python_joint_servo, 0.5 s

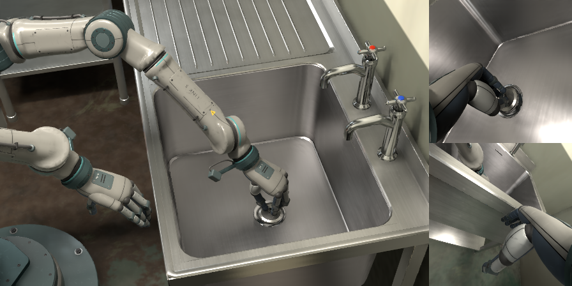R joints 153 13 36 118 91 30 -116, 500 0 204, 0 0 -100, 95 32 0, 93, tips 15 -10 122, 21 103 119, 4 105 123, -13 105 119, -28 101 98. L joints 107 18 17 60 -35 -11 14, 739 249 26, 8 0 -100, -99 8 -8, 9, tips 16 -35 122, 21 -59 122, 3 -59 123, -12 -53 120, -28 -56 107. Torso joints 526. Camera 1021 -628 1252, -29 61 -73, 92 40 -3
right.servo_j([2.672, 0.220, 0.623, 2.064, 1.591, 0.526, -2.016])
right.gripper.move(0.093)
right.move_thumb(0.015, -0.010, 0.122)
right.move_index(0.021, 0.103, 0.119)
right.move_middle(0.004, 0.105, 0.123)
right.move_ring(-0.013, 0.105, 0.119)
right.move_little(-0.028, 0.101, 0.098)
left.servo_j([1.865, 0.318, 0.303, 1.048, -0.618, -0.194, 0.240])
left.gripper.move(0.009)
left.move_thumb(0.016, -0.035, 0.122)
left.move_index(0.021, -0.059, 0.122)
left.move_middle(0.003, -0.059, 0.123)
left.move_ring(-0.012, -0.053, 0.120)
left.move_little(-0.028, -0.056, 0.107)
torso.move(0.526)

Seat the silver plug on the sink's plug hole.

left.servo_j([1.877, 0.321, 0.301, 1.058, -0.616, -0.197, 0.239])
left.gripper.move(0.013)
left.move_thumb(0.016, -0.032, 0.122)
left.move_index(0.021, -0.062, 0.123)
left.move_middle(0.003, -0.062, 0.123)
left.move_ring(-0.012, -0.057, 0.120)
left.move_little(-0.028, -0.060, 0.107)
